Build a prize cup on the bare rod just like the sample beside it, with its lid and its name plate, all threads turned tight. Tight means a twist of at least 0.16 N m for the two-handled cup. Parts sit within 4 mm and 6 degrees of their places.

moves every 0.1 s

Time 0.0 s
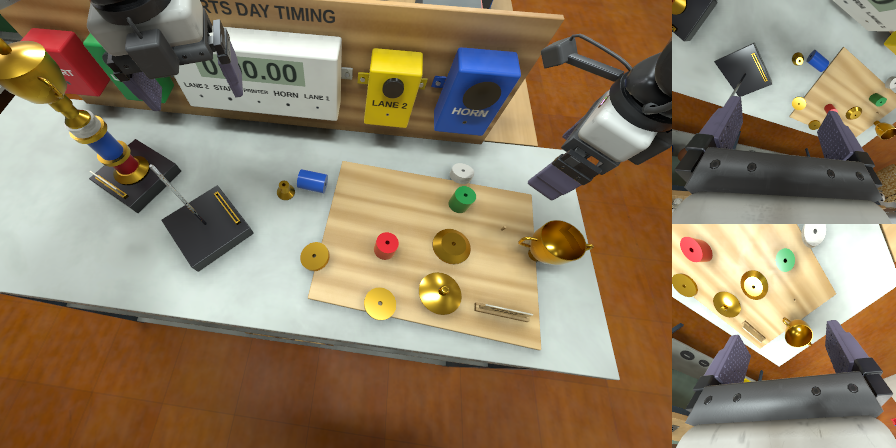C565 R579581311494600506568499574094e636556250 L459565329506599509599493514094e387539285

hold
R500498500 L500498500
R500494500e500494500 L500494500e500494500
R500489500e500488500 L500488500e500488500
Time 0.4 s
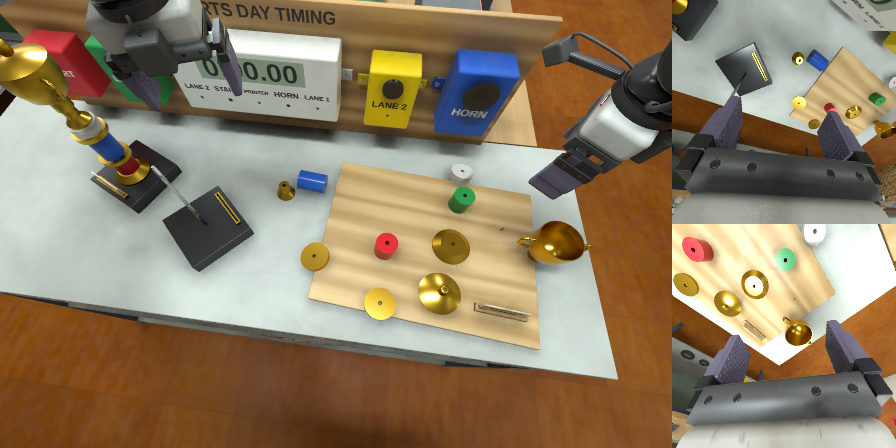C565 R575584313494600506567499574094e632560252 L455569329506599509599493515094e384543285

R500484500e500483500 L500483500e500483500
R500479500e500480500 L500479500e500480500
R500474500e499477501 L500475500e501477500
R500475500e499478501 L500475501e501478500
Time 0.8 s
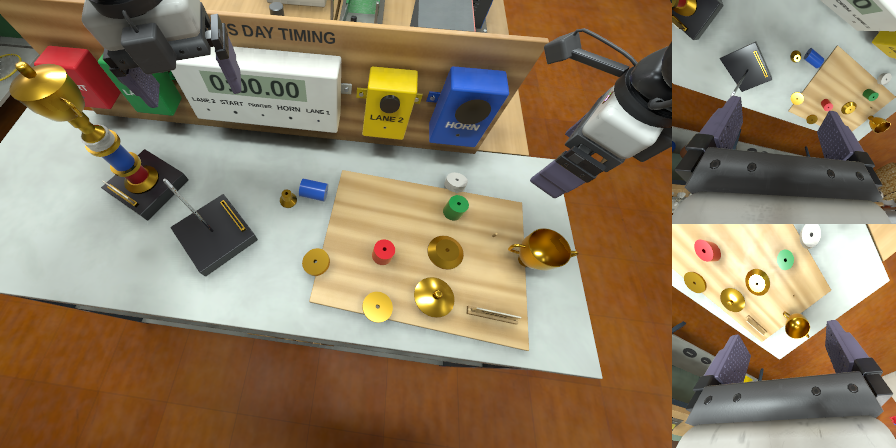C566 R579588310494600506566499575094e636565251 L458572326506599509598493516094e388548281

R500480500e500481500 L500480500e500481500
R500481500e500481500 L500482499e500481500
R500482500e500481500 L500482500e500481500
R500481500e500481500 L500481501e500481500
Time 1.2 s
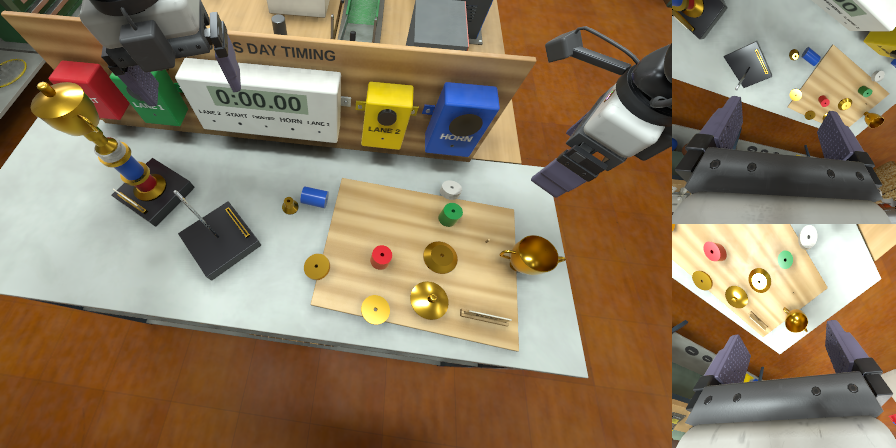C565 R575581315494600506567499574094e632558255 L455565332506599509599493515094e384541287

R500481500e500481500 L500481500e500481500
R500482500e500481500 L500482499e500481500
R500482500e500481500 L500481500e500481500
R500481500e500481500 L500481500e500481500
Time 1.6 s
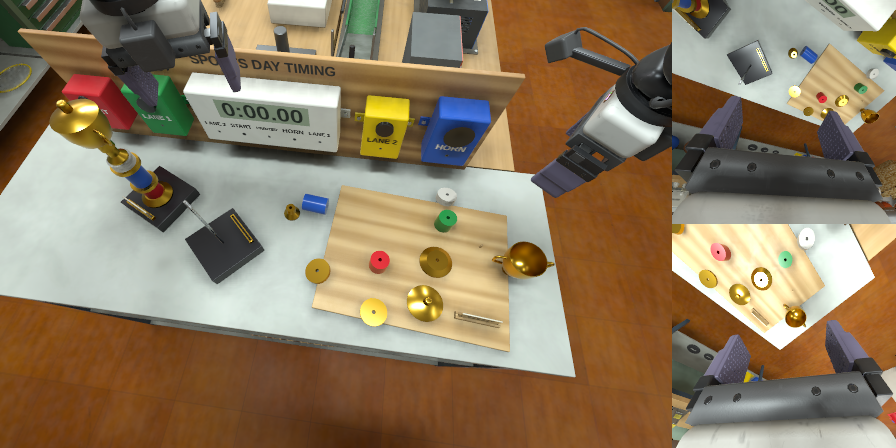C565 R575582314494600506567499574094e632559253 L455566331506599509599493515094e384542287

R500480500e500481500 L500481500e500481500
R500481500e500481500 L500481500e500481500
R500482500e500481500 L500481500e500481500
R500482500e500482500 L500482500e500482500
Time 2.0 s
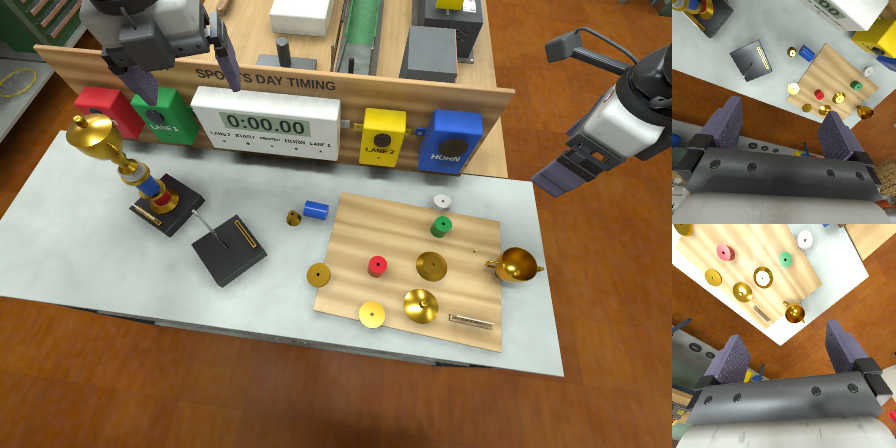C565 R578583314494600506567499574094e634560254 L457567331506599509599493515094e386543287

R500482500e500482500 L500482500e500482500
R500483500e500482500 L500483500e500482500
R500482500e500482500 L500482500e500482500
R500483500e500483500 L500484500e500483500
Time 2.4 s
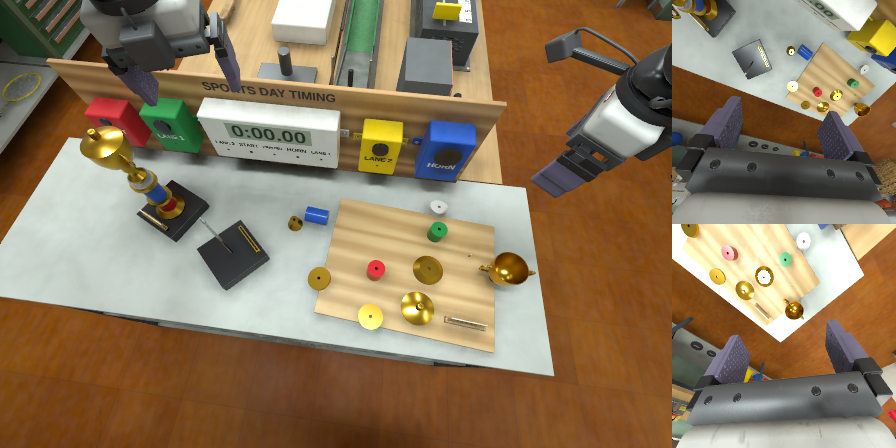C564 R577582313494600506568499574094e634559252 L457566331506599509599493514094e386542287

R500488500e501485500 L500488500e499485500
R500494500e501490499 L500494500e499491501
hold
hold
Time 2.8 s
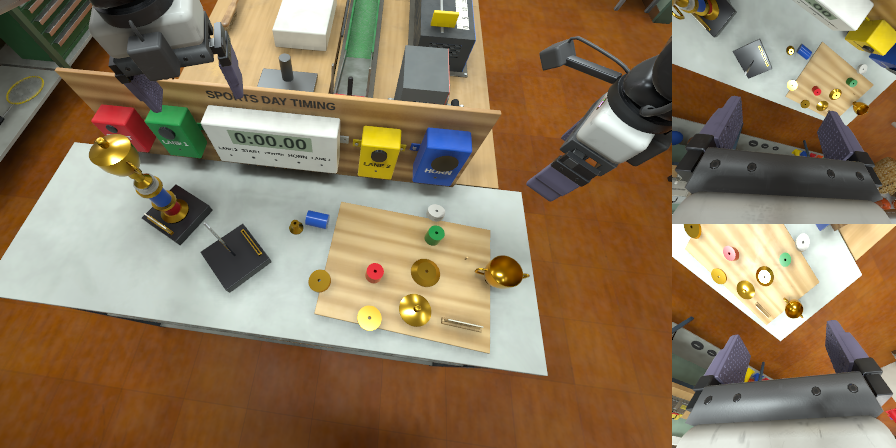C565 R581584313494600507568499573094e638558252 L461568331506599508599493514094e389542287

hold
hold
hold
B500497500
B500490500
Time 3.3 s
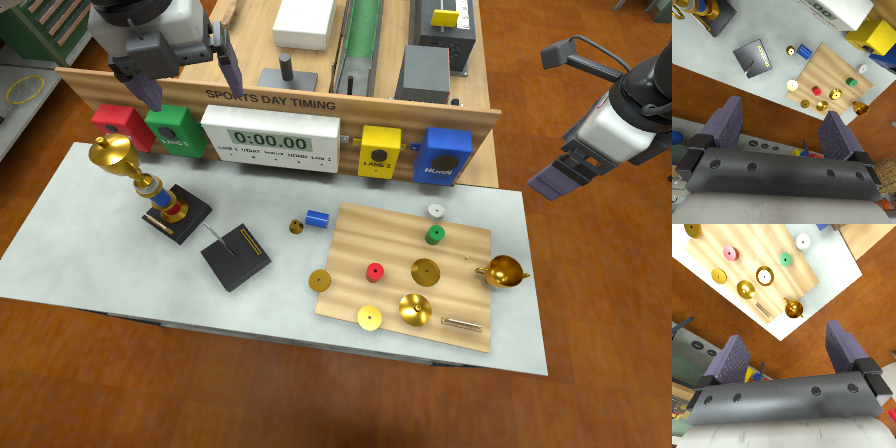C565 R575589312494600506567499574094e632564252 L454574329506599509599493515094e383548284

B499481500
B499472500
B499463500
B499454500
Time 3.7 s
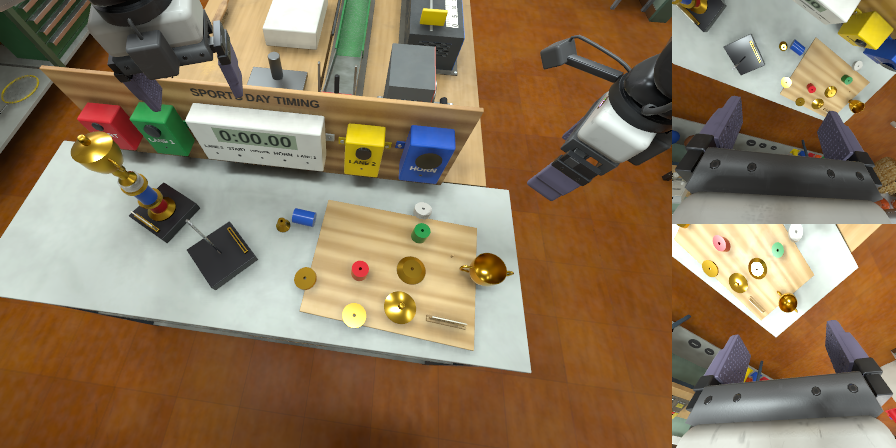C566 R575589315494600506567499575094e633564255 L455574331506599509598493516094e384548286

B499447500
B498442500
B498438500
B498435500
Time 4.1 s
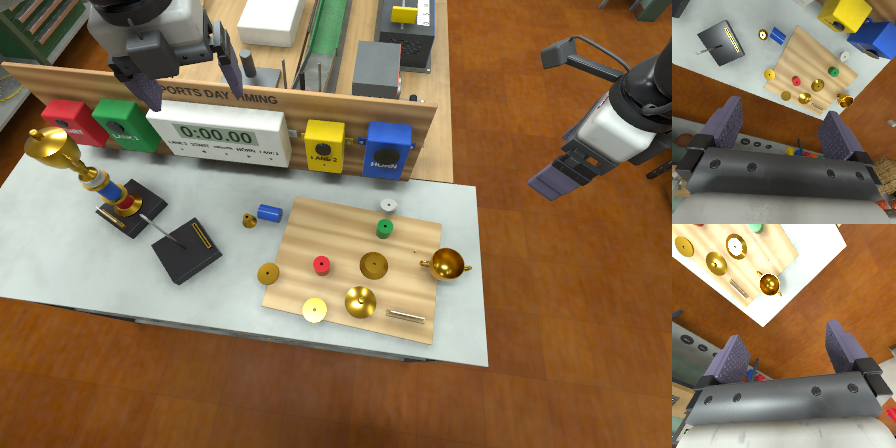C565 R582588306494600506568499573094e638563245 L462573325506599508599493513094e390546282

B498433500
B498432500
B498433500
B499435500
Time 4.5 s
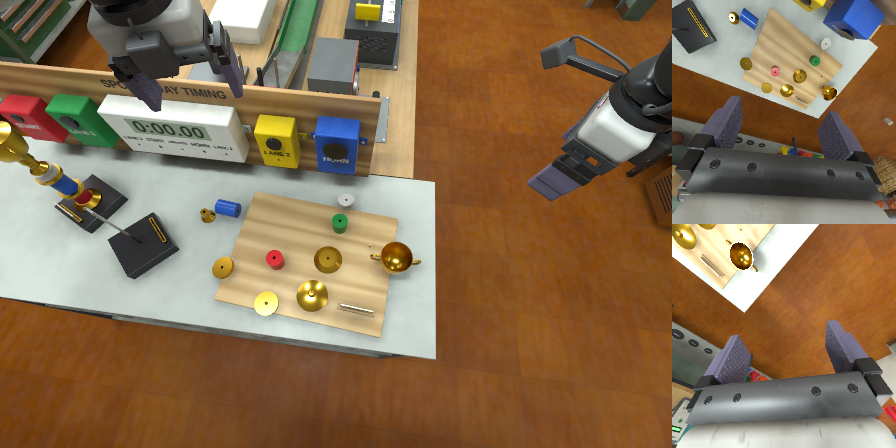C565 R580586312494600506567499574094e637560252 L460570329506599509599493515094e388544285

B499439500
B498444500
B498450500
B499458500
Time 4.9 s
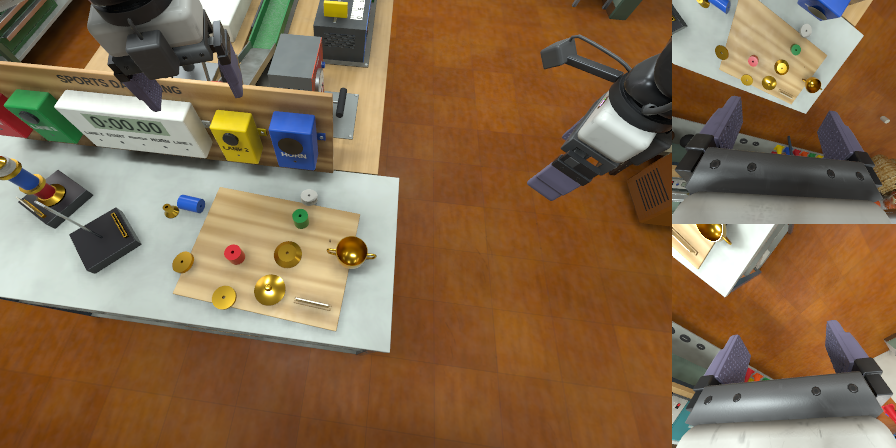C566 R579585311494600506567499574094e636560251 L459570328506599509599493515094e387543283

R499500501 B499466500
B499474500
B500483500
B500492500
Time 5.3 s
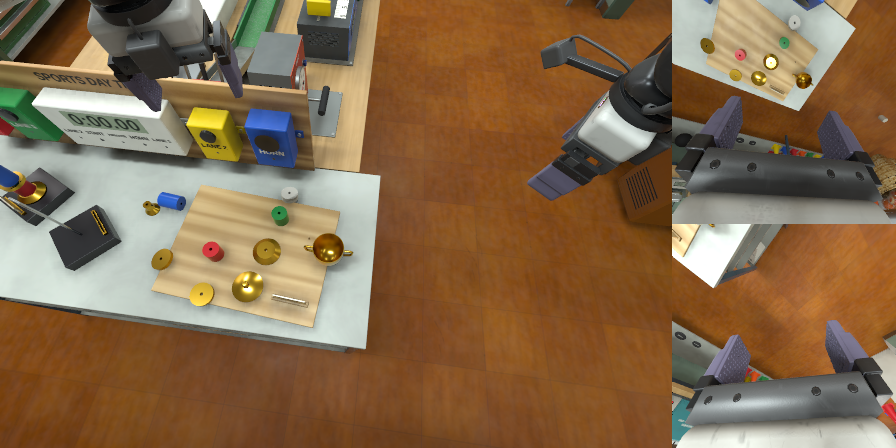C565 R581588314494600506567499574094e637563254 L460572331506599509599493515094e389546287

hold
hold
hold
hold
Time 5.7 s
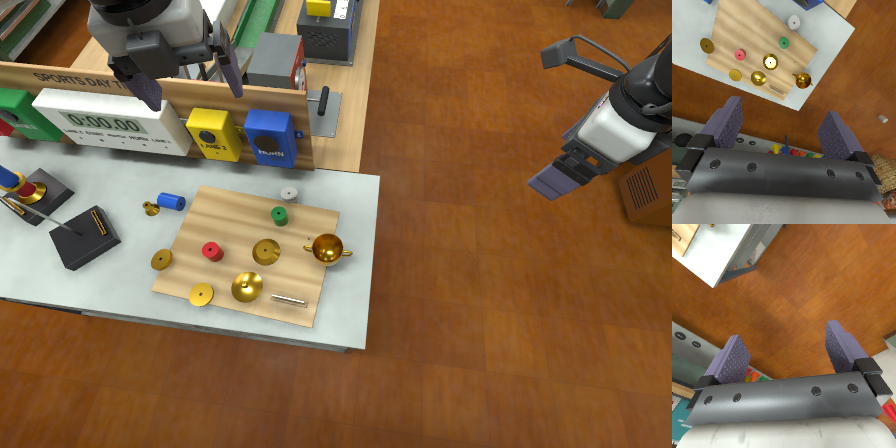C565 R576585310494600507568499573094e632560248 L456569329506599509599493513094e384543286

hold
hold
R509500490500502500500 L500516498503500501500
R518500479500504500500 L499533496506500501500
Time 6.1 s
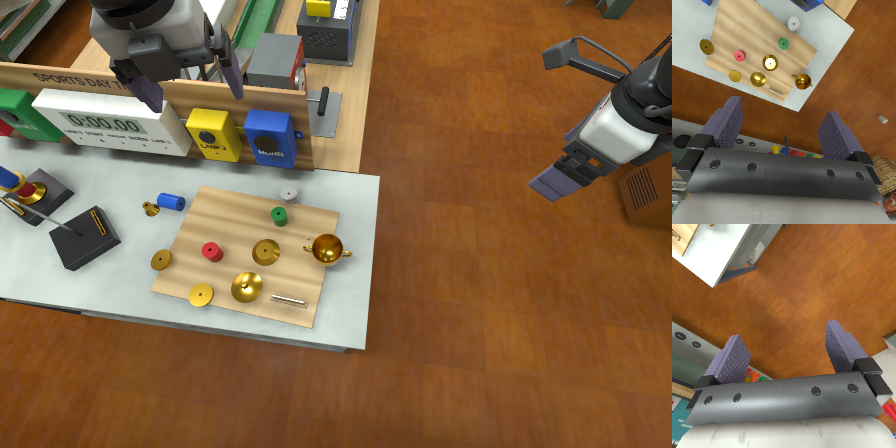C565 R577585308494600507569499572094e633560246 L456572329506599511599493513094e383545286

R523500472500505500500 L499546494508501502500
R523500472500504500500 L499550495509501502500
R520500477500504500500 L499552495509501502500e490519496
R514500483 L499552494509501502500
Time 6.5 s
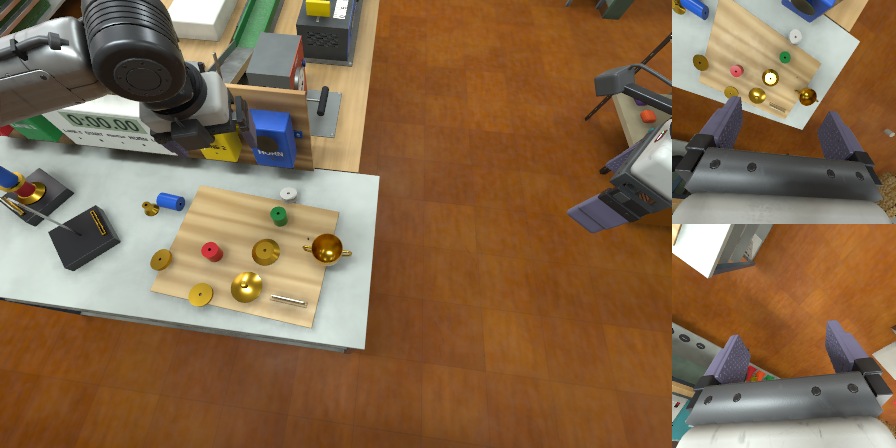C565 R587585297495600507574499567094e640561233 L456594326503597523599494511094e379554284

R507500491 L498551494510501502500
L499552494510501502500
R500500500499501500500 L499552494509501502500
L498552495509500502500
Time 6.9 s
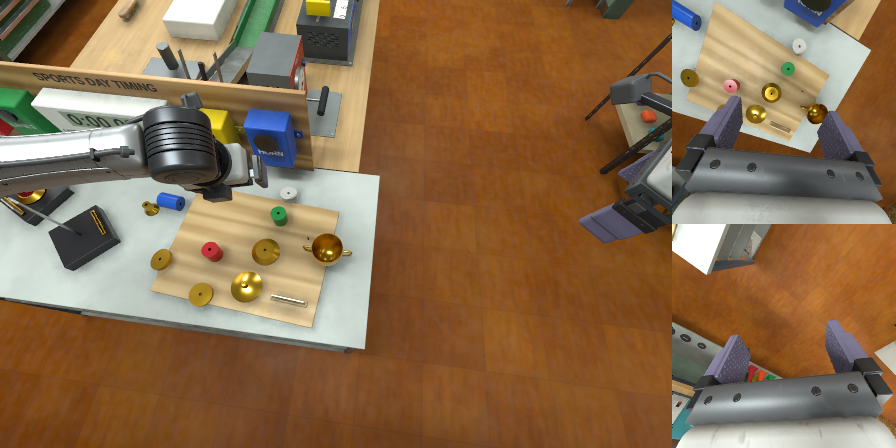C565 R589585294495600507575499566094e641561230 L455616324501593537600495509094e377564284

R500500501500500500500 L498552495509500502500
L499551494510501502500e504527501
R500500500 L499551494510501502500e504526501
L499551494510501502500
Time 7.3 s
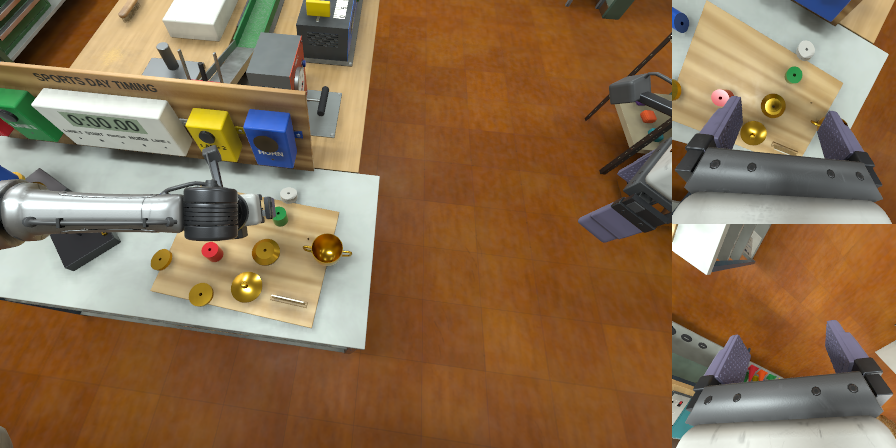C565 R587585296495600507574499567094e640561232 L453640321498587550600497508094e376577283

L499551494509501502500
L499551494509501502500
L499550495510501502500
L499547495509501502500
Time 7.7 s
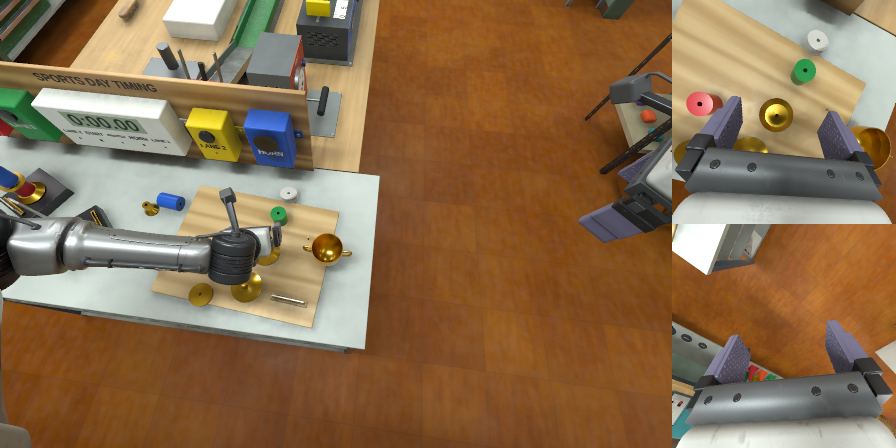C565 R589585294495600507575499566094e641561231 L454662319497579562600499506094e381592283

L499538495507501501500
L500526497505500501500
L499514499503500501500
hold
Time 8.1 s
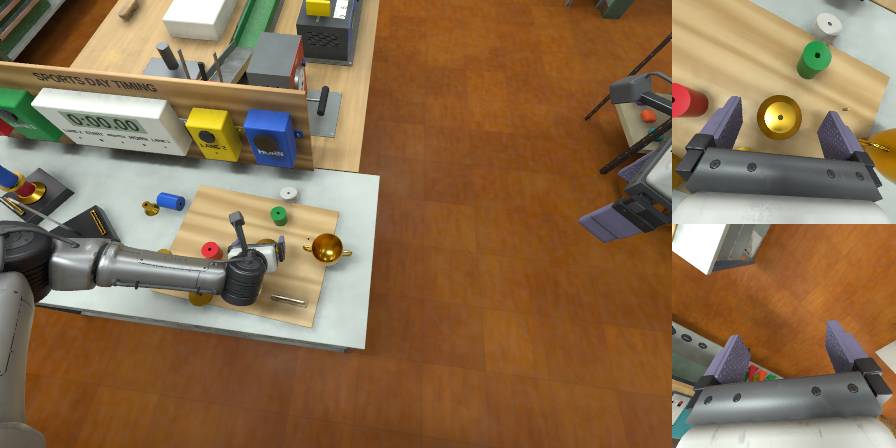C565 R589585294495600507575499567094e641561231 L454675317496573568600500505094e384601282

hold
hold
hold
hold
L500508505500500500494
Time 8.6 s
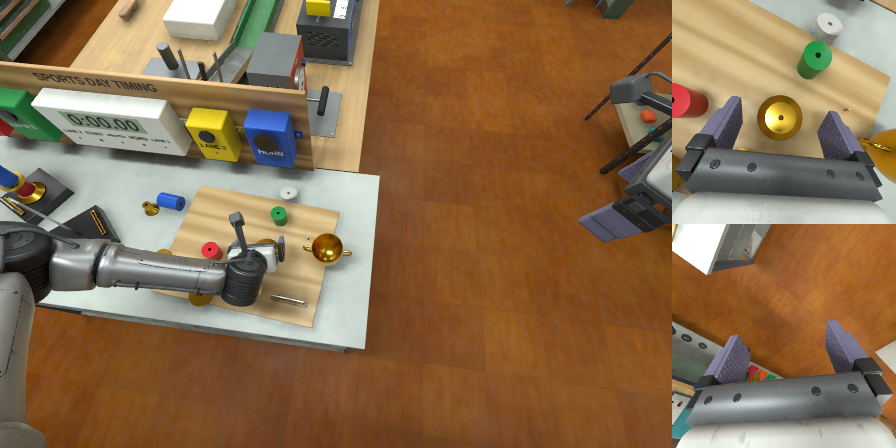C565 R589585294495600507575499567094e641561231 L454675317496573568600500505094e384600282

L500516510
L500518508
L500516503
L500515500e506506501
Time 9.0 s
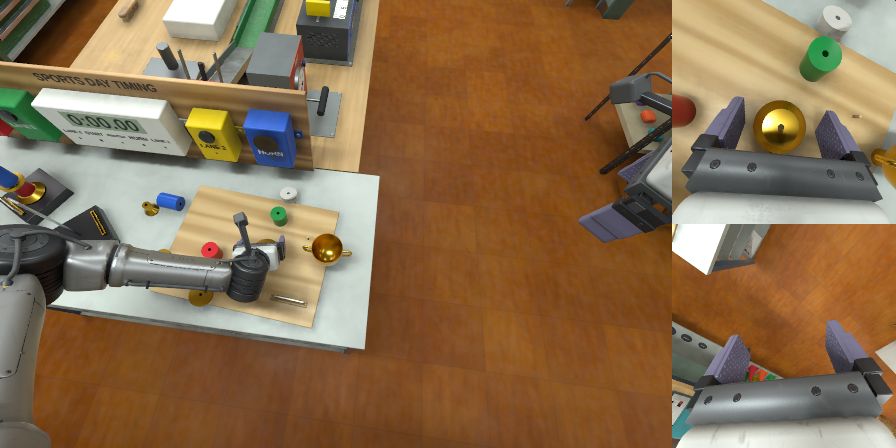C565 R589585294495600507575499566094e641561230 L454681320496573568600500505088e387604282

L500514500e506505501
L500508501
hold
hold
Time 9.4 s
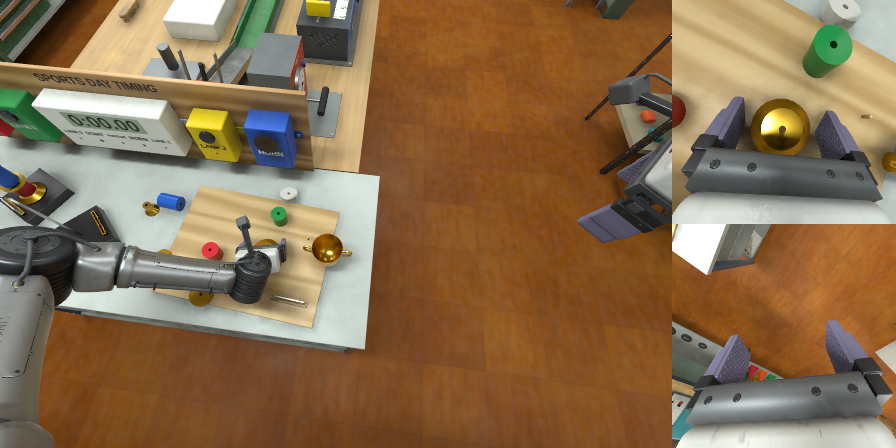C565 R587585296495600507574499567094e640561232 L452686321496573568600500506088e387605282

L500501500500500500460
L500501500500500500460
L500501500500500500460
hold
L500501500500500500460
L500501499500500500460
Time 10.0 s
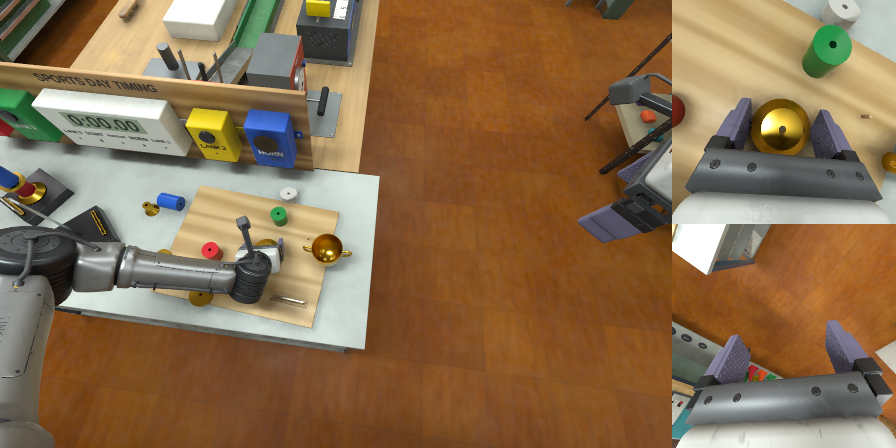C565 R587585296495600507574499567094e640561232 L452685321496573568600500506073e387605282

L500501499500500500490
L500501500499500500490
L500501500499500500490
hold
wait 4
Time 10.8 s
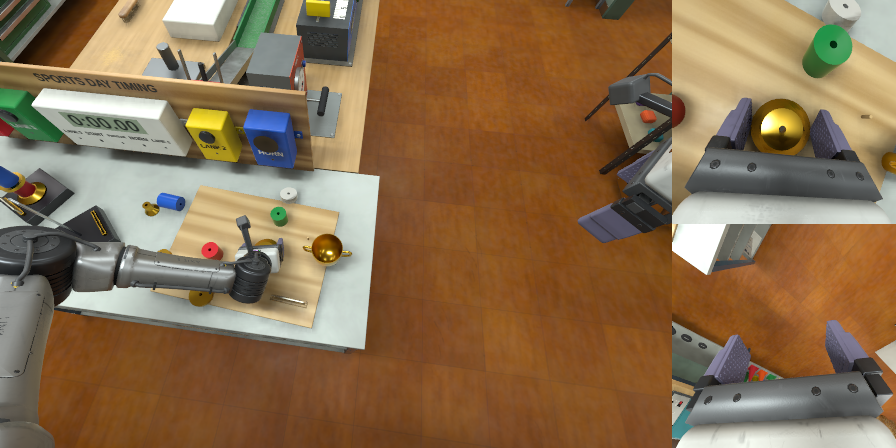C565 R587585296495600507574499567094e640561232 L452686321496573568600500506073e387605282

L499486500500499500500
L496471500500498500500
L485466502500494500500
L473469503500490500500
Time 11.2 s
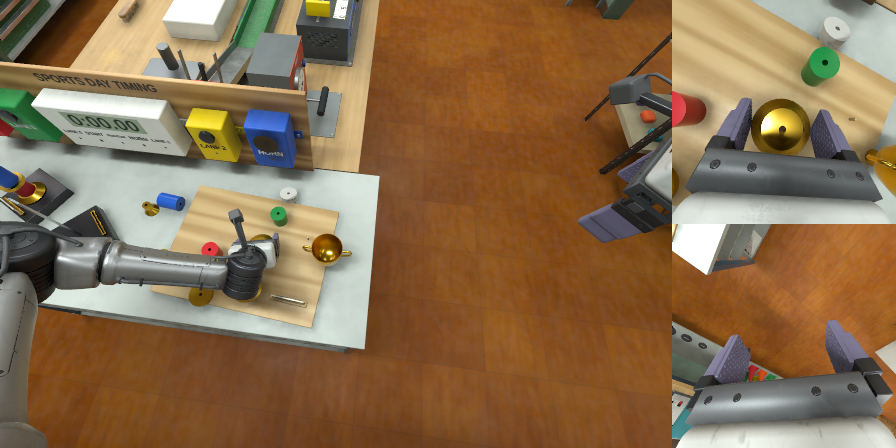C565 R587585296495600507574499567094e640561232 L449676321493573567599500510073e382600281

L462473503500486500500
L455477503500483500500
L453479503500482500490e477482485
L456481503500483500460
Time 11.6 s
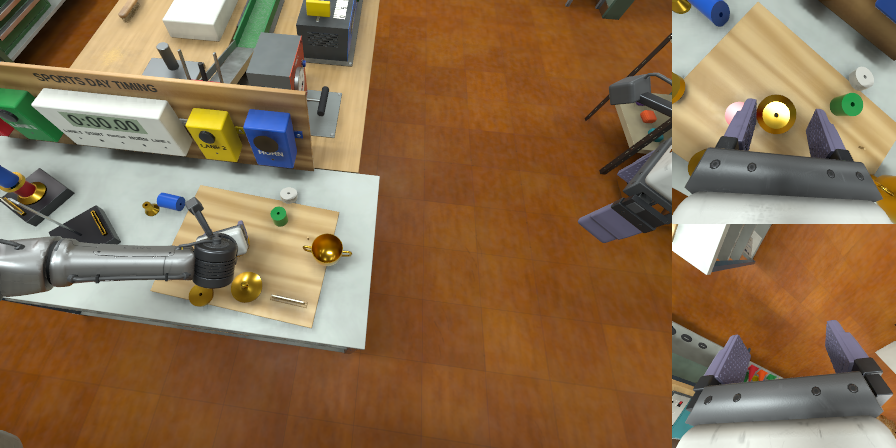C565 R587585296495600507574499567094e640561232 L431665322478574564594500534063e371592275

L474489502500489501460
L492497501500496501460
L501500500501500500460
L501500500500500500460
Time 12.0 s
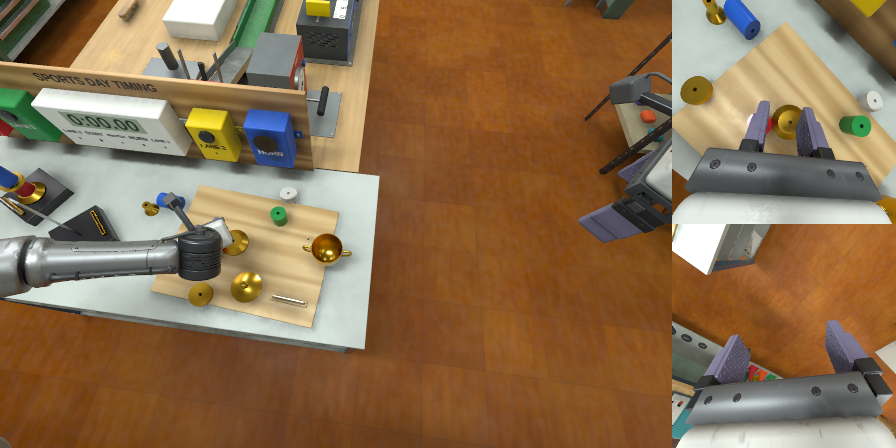C565 R589585294495600507575499566094e641561230 L426662323472573562591500542031e369590273

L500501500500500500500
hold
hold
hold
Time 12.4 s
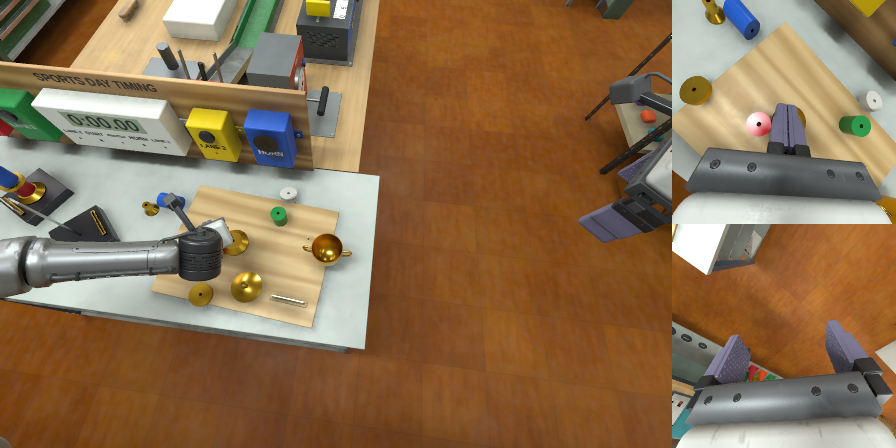C565 R589585294495600507575499566094e641561230 L426662323472573562591500542000e370590273

L500501500500494500540
L501503501500488500540
L503505502500485500540
L503506501500483500540
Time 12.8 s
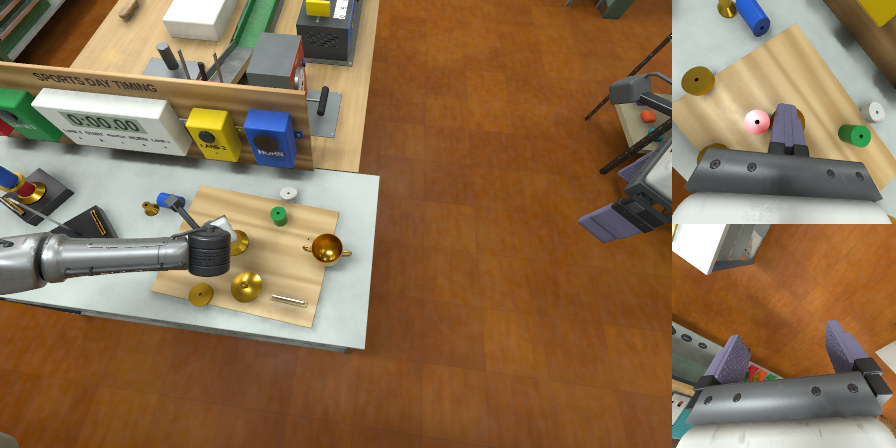C565 R589585294495600507575499566094e641561230 L426663323463573557584500555002e373592276

L502506501500481500540
L502506501500481500540
L503506501500482500540
L503506500500482500540
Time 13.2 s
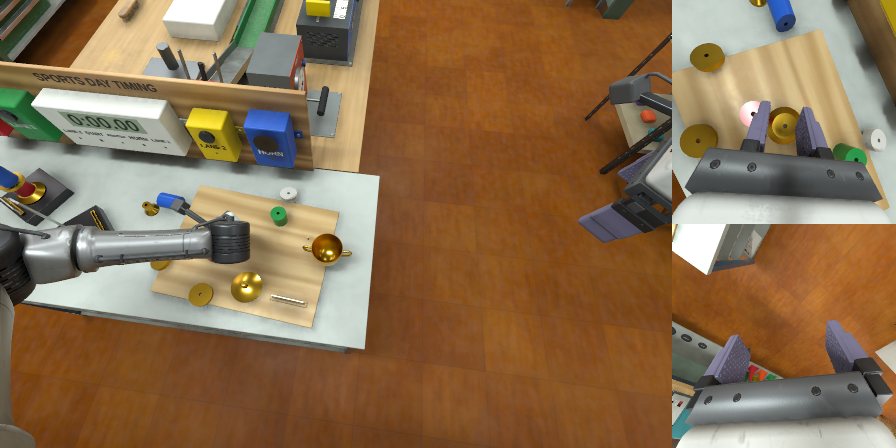C565 R589585294495600507575499567094e641561230 L427666324449573545565499576038e380598280

L502506500500482500540
L503506500500482500540
L503507500499482500538
L503506501499482500500
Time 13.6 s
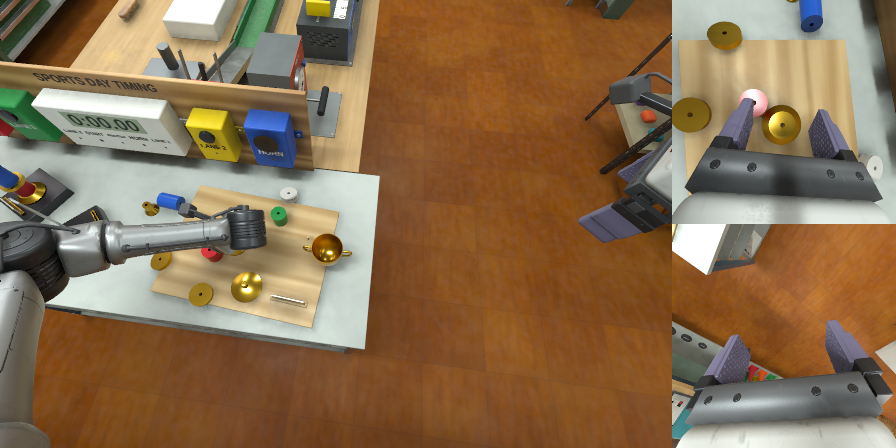C565 R589585294495600507575499567094e641561230 L428669324438573528542500591074e387603283

L503506501500482500500
L503506500500482501500e515508506
L504506499500482501500e515507506
L505506500500482500500e514508504
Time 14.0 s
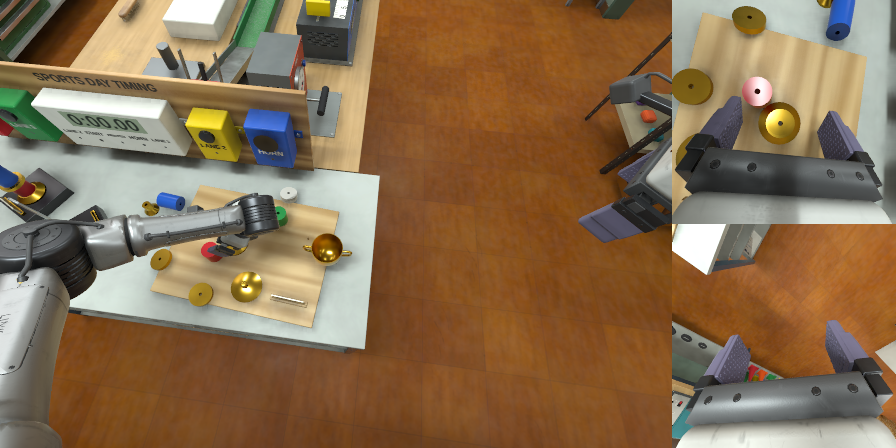C565 R589585294495600507575499567094e641561231 L430671324432573510515500599094e394606285

L504507500500482500500e513504505
L503506500500483500500e513500507
L503504501500486500500e510498506
L502503500500490500500e507498505
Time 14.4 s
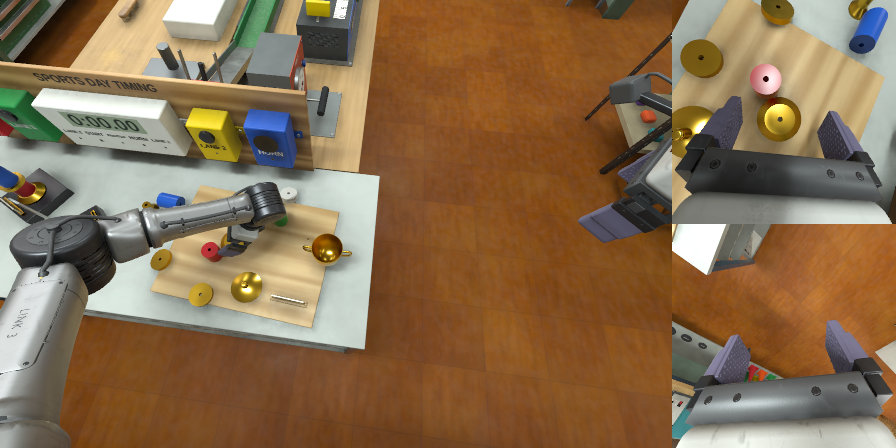C565 R589585295495600507575499567094e641561230 L431674324432573493489500599094e399608288

hold
L501500500
hold
hold
L494509500500500500494
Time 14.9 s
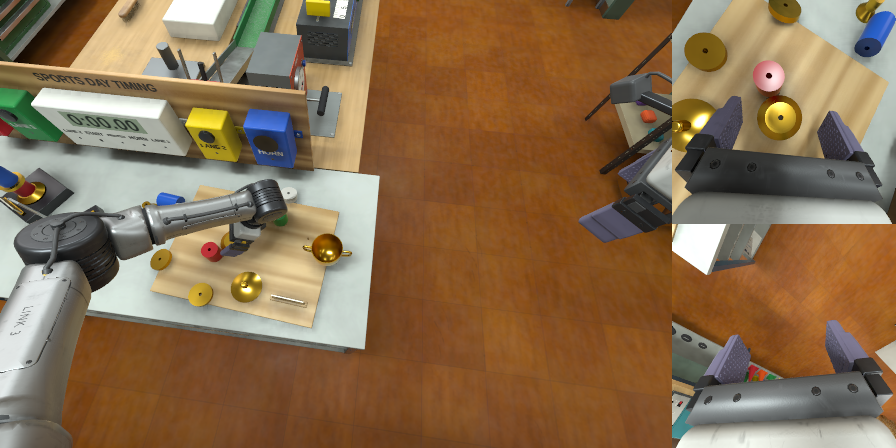C565 R589585294495600507575499566094e641561231 L432674324432573490486500599094e400607288

L490517499
L492519498
L496517499
L499516500
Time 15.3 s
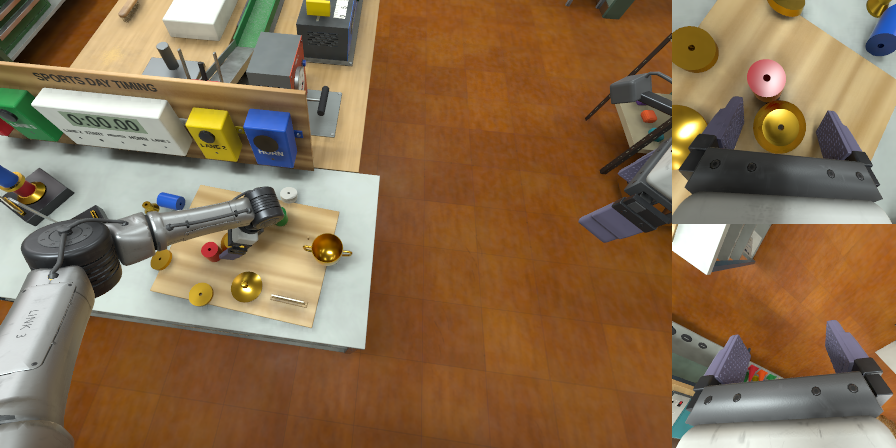C565 R589585294495600507575499566094e641561231 L429682324432573490485500599088e401610287

L500514500
L500508500
hold
L500501500500500499460
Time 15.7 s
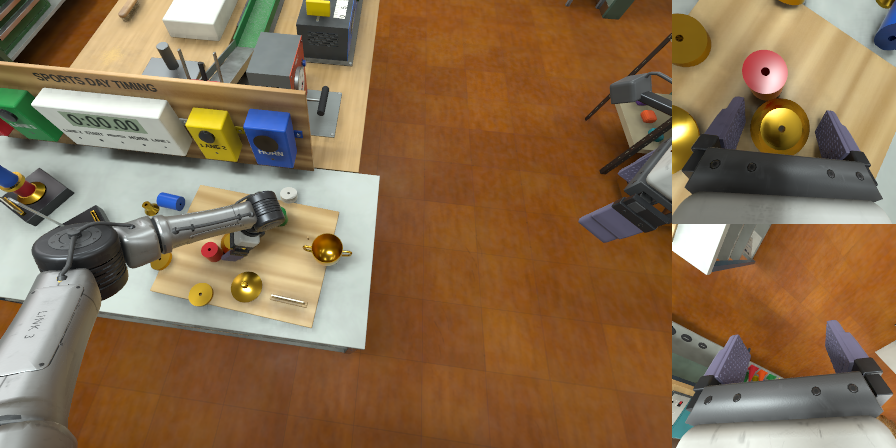C565 R589585294495600507575499567094e641561231 L429685324432573490485500599088e402612286

L500501499500500499460
L500501499500500500460
L500501499500500500460
L500501499500500500490
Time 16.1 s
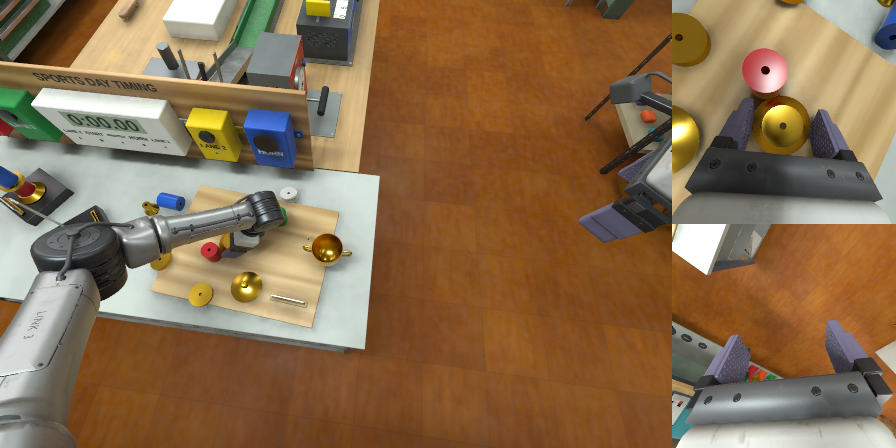C565 R589585294495600507575499567094e641561231 L429685324433573490485500599069e402612286

L500501499500500500490
L500501499500500500490
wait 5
L501487500
L502473501
L498467503e489479506
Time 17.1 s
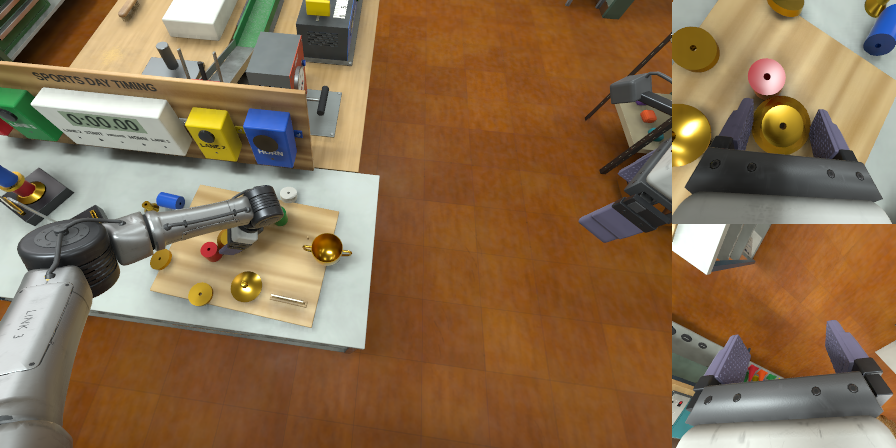C565 R589585294495600507575499567094e641561231 L429678324433574490486500599069e400609287

L491467503e487473507
L477469502500502501500e477472500
L463472502500504500500e468475492
L454473501499504500500e463476486
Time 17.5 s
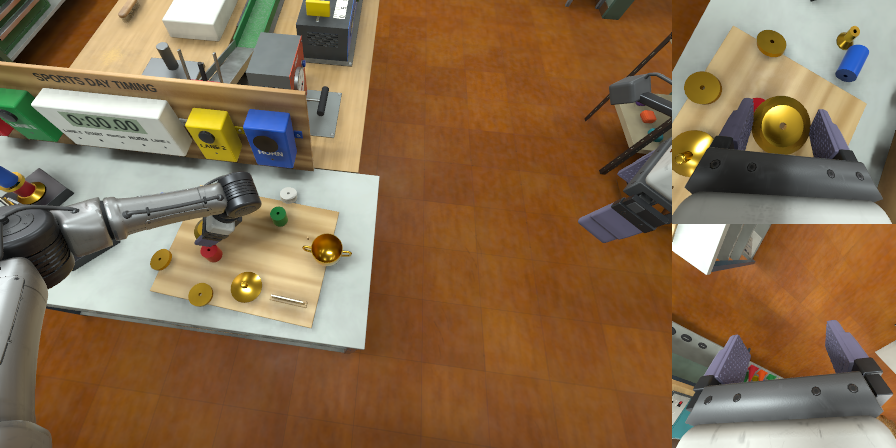C565 R589585294495600507575499567094e641561230 L417665325433574493490500599069e389598287

L452473502500504500500e463476482
L452474502500504500500
L452474501500504500500
L453474501500504500500
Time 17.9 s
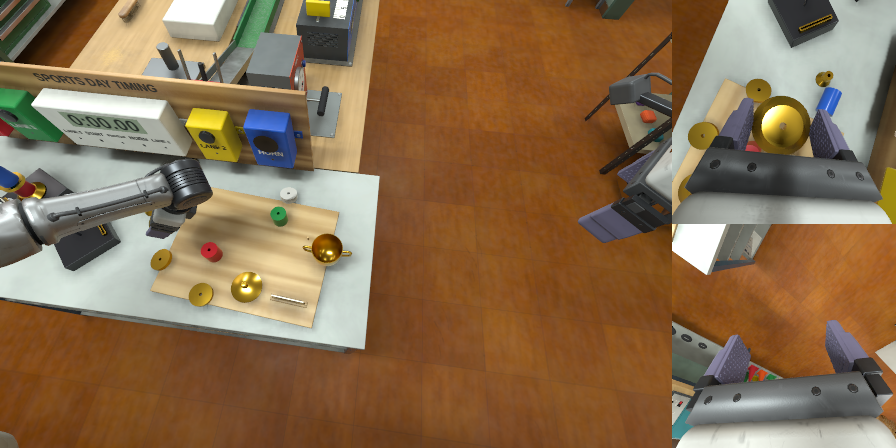C565 R587585296495600507574499567094e640561232 L397655325432574496494500600069e372588277

L453474502500505500500
L452473502500505500500
L452473502500504500500
L452473502500504501500
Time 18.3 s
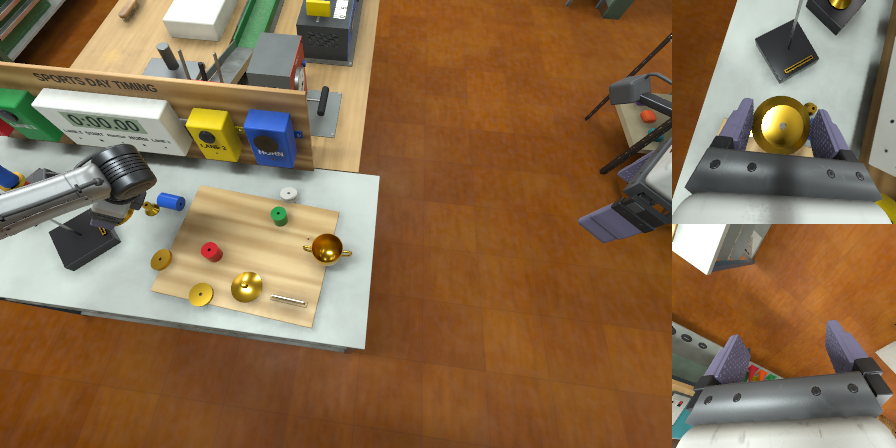C565 R587585296495600507574499567094e640561232 L373641326433574501502500600069e360580265

L453474502500504501500
L454475501500504500500
L456475501501504500500
L464480501501503500500
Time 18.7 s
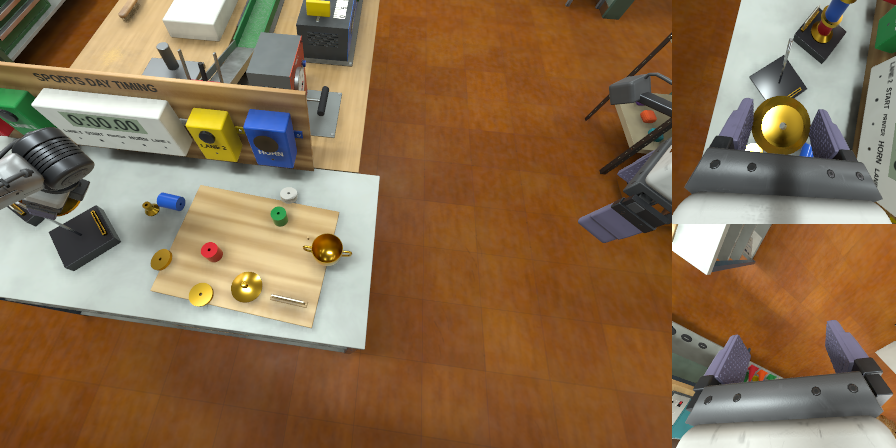C565 R587585296495600507574499567094e640561232 L353630327433574506508500600069e353574254

L475486501500503500500
L487493501
hold
hold
hold
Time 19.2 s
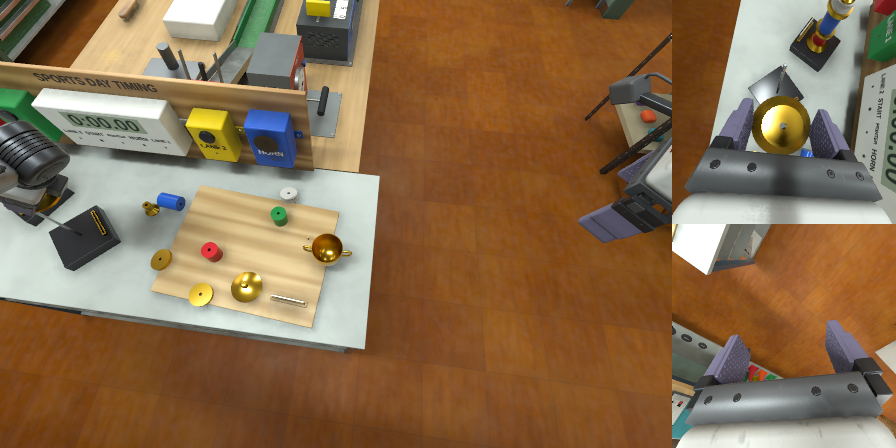C565 R587585296495600507574499567094e640561232 L348628327433574507510500600069e351573251

hold
L484500501
L468501501
L461502501
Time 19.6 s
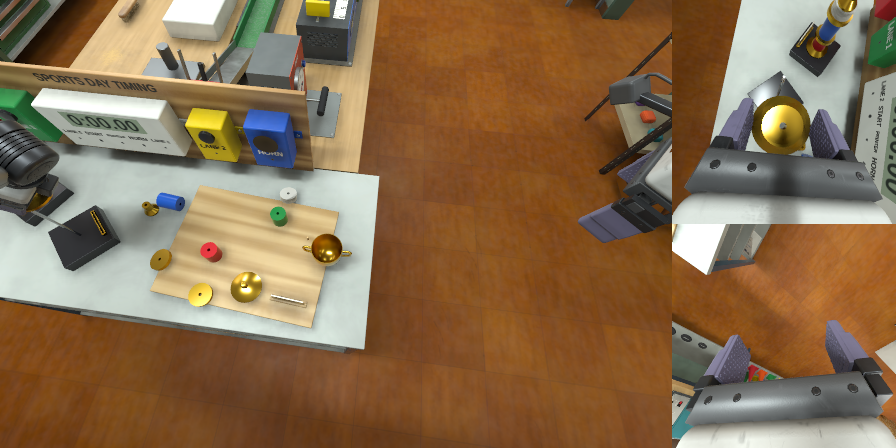C565 R587585296495600507574499567094e640561232 L342628328433574506510500600069e350573249

L463504501
L469505501
L476505501
L487503501
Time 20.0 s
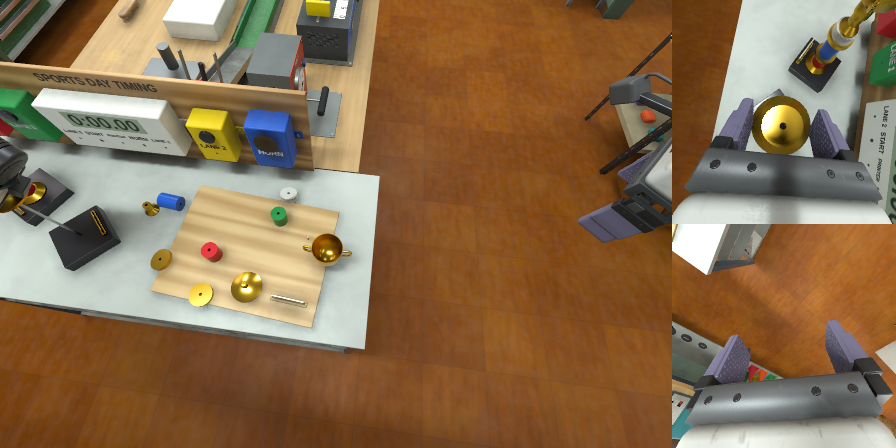C565 R587585296495600507574499567094e640561232 L329630328433574507510500600069e349573247

hold
hold
hold
hold
L500501500
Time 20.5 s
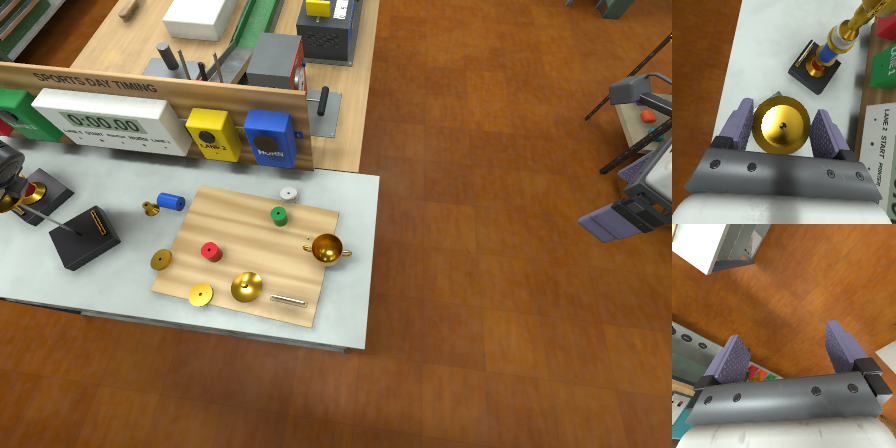C565 R587585296495600507574499567094e640561232 L327630328433574507510500600069e349573247

L500503500
L500504500
L500504500
L500505500
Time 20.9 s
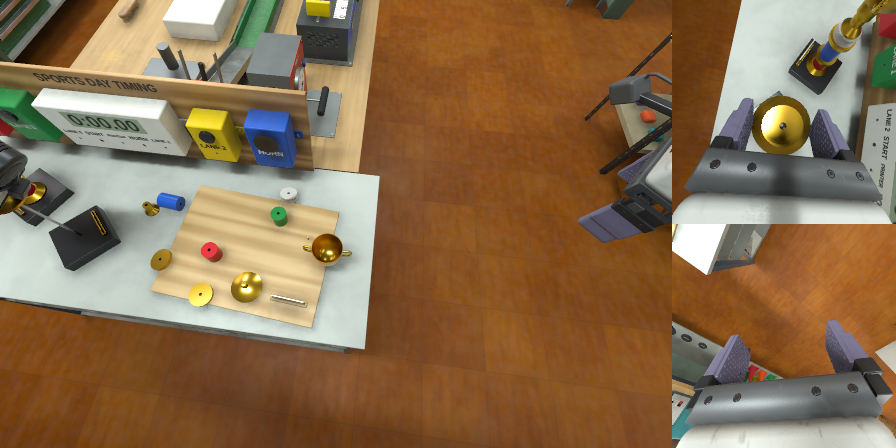C565 R587585296495600507574499567094e640561232 L327632328433574507510500600069e350574248

L500505500
L500505500
L500505500
L500505500
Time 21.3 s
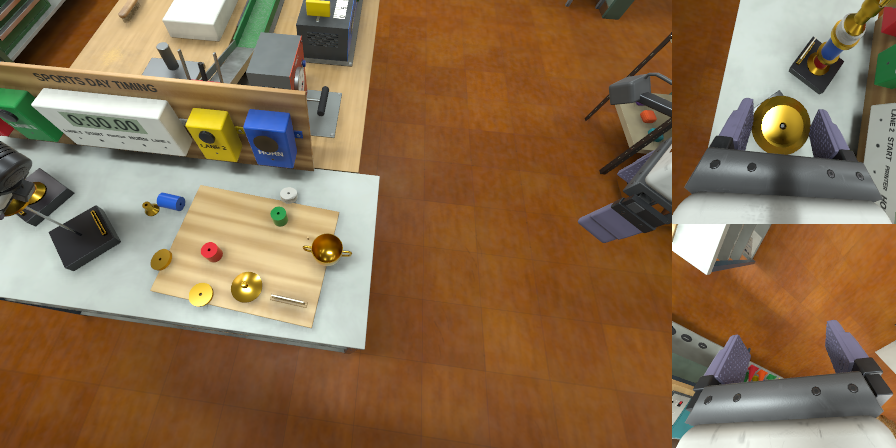C565 R587585296495600507574499567094e640561232 L327634328433574507510500600069e350574248

L500505500
L500505500
L500504500
L500504500
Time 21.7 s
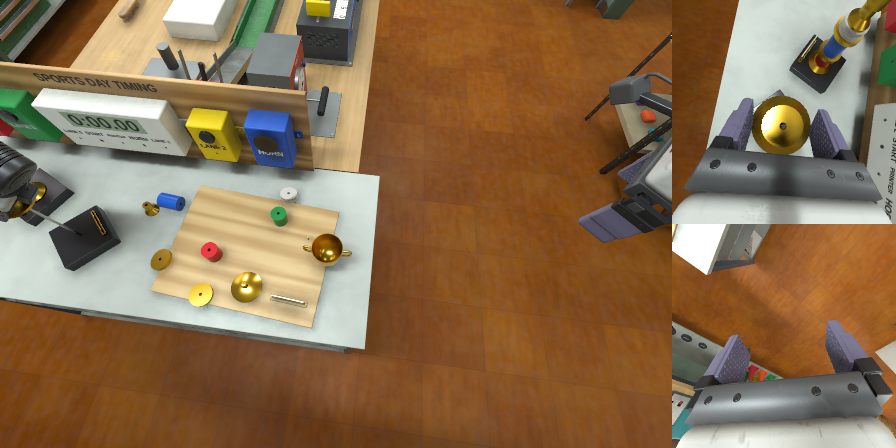C565 R587585296495600507574499567094e640561232 L327636328433574507510500600069e350575249

L500505500
hold
hold
hold
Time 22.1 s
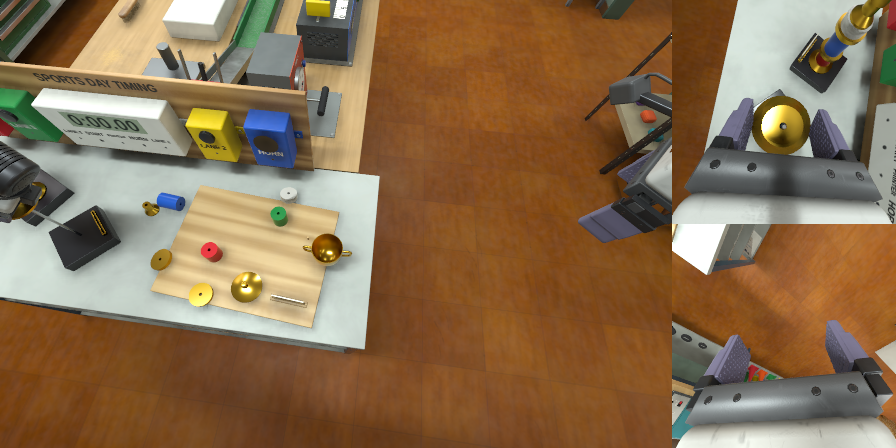C565 R587585296495600507574499567094e640561232 L327638328433574507510500600069e350575249

L500517500502500500500
L500536500503500500500e504507507
L501546500504500500500
L501547501504500499500
